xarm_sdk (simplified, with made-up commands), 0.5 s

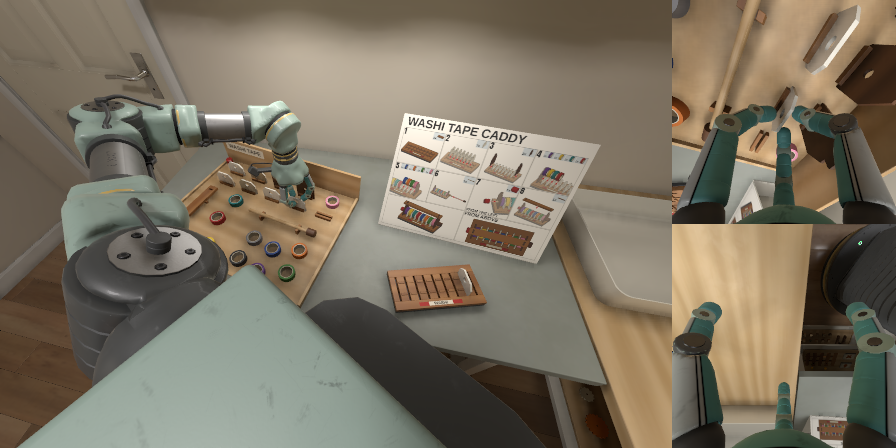R 303 -469 151, 0 0 -100, 0 100 0, 142, tips 0 -82 147, 71 41 147, -71 41 147. L 392 483 58, 7 2 -100, 22 98 4, 22, tips 0 19 147, 16 -9 147, -17 -10 147. Base. Head 42 52. Camera 80 50 593, 46 41 -78, 66 -75 0
right.set_servo_cartesian([303.5, -468.9, 150.8, 180.0, -0.1, -180.0])
right.set_gripper_position(850)
right.move_thumb(0.0, -81.8, 146.7)
right.move_index(70.7, 40.8, 146.7)
right.move_middle(-70.7, 40.8, 146.7)
left.set_servo_cartesian([392.4, 483.3, 57.5, 177.9, 3.4, 167.3])
left.set_gripper_position(133)
left.move_thumb(0.0, 19.3, 146.9)
left.move_index(16.3, -9.3, 146.6)
left.move_middle(-16.7, -9.8, 146.9)
base.move(0.0, 0.0, 0.0)
head.move(41.6, 51.6)

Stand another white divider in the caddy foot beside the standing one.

right.set_servo_cartesian([303.2, -468.9, 151.0, 180.0, -0.1, -180.0])
left.set_servo_cartesian([392.4, 483.1, 55.9, 177.8, 3.5, 167.3])
left.set_gripper_position(77)
left.move_thumb(0.0, 15.3, 146.9)
left.move_index(9.3, -5.3, 144.6)
left.move_middle(-13.7, -7.8, 146.9)
head.move(41.5, 51.5)
